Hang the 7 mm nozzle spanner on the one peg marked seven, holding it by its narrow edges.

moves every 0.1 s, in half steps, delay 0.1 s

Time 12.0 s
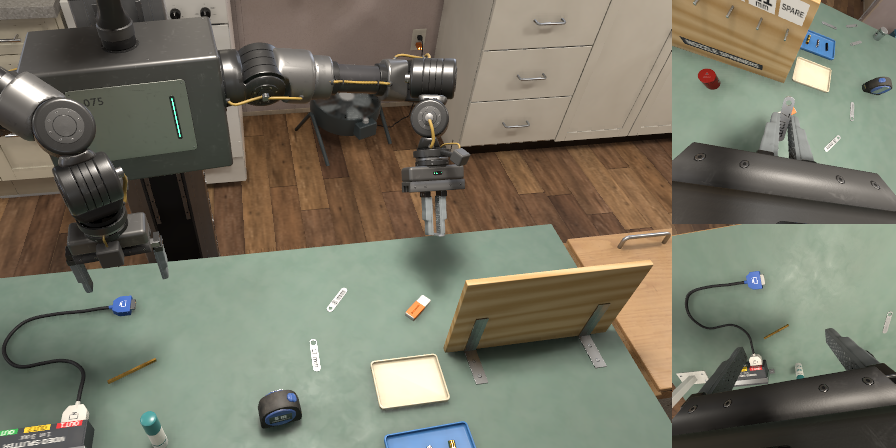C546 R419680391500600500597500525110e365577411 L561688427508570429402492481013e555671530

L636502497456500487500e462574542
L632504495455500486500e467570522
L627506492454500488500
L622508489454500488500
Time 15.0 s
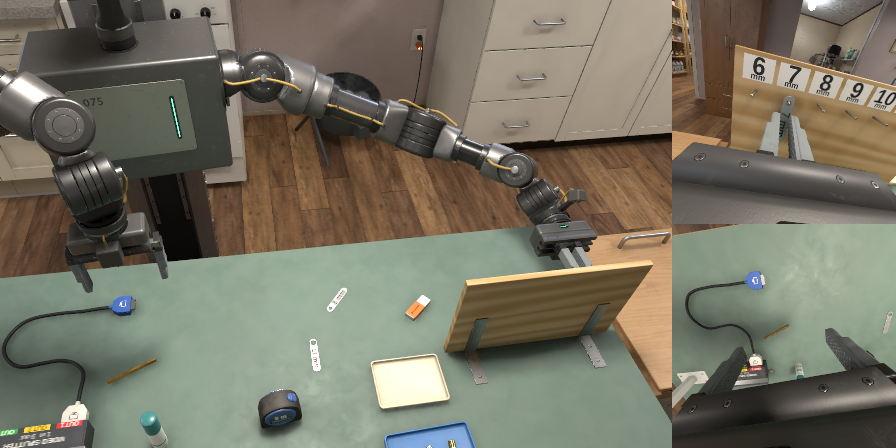C546 R419680391500600500597500525110e365577412 L624693404514500401401500486013e555682500

L500500488
L500500488
L502500489
L502500489
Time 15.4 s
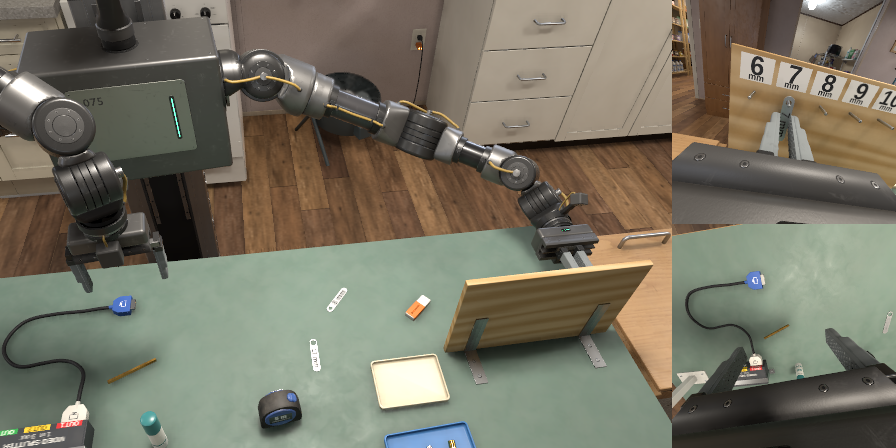C546 R419680391500600500597500525110e365577412 L625694401514500401401500486013e556681498

hold
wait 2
L500498500500500500517
hold
hold
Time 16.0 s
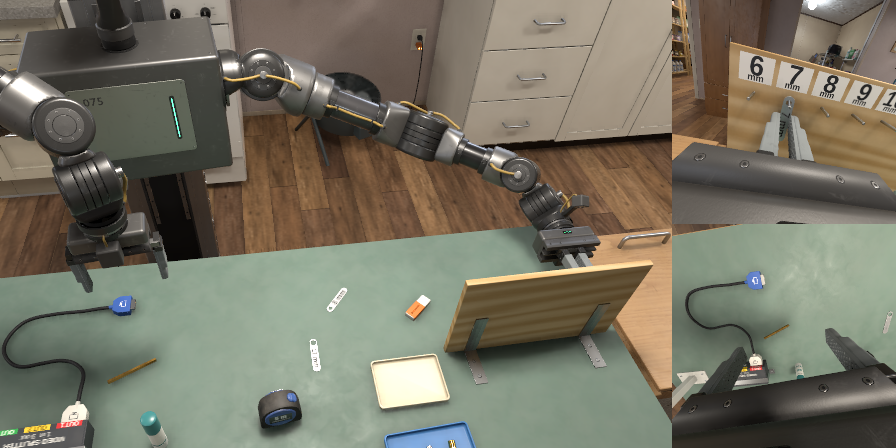C546 R419680391500600500597500525110e365577412 L625694400514500401401500486013e556681497

hold
L498500503
L497500517
L494498536
